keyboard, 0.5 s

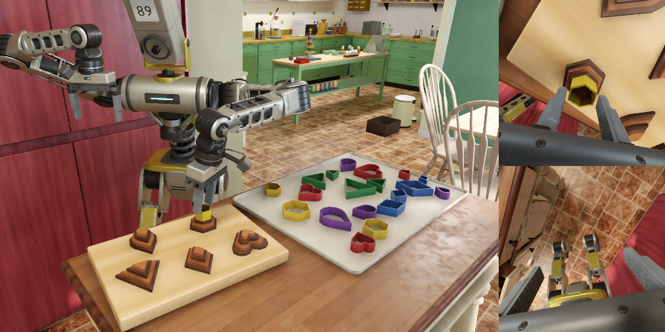R -417 294 1020, 0 100 0, -99 0 15, 110. L -108 452 811, -15 99 7, -44 0 -90, 42. Base. Camera 546, 0 40 92, 100 -1 0

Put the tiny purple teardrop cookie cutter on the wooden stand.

L> d91 r22 w28 k2 l5 z4
